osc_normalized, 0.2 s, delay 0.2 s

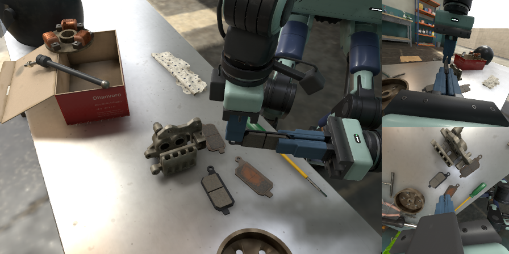R 464 -188 151, -1 0 -100, -99 -14 1, 3. L 455 -105 140, 15 -99 -1, -99 -15 0, 8. Camera 810 -172 529, -65 -17 -74, -27 96 1

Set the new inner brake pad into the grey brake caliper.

[0.000, 0.000, 0.000, 0.000, 0.000, 0.000, 1.00, 0.000, -0.001, 0.002, 0.000, 0.000, 0.000, 0.45]
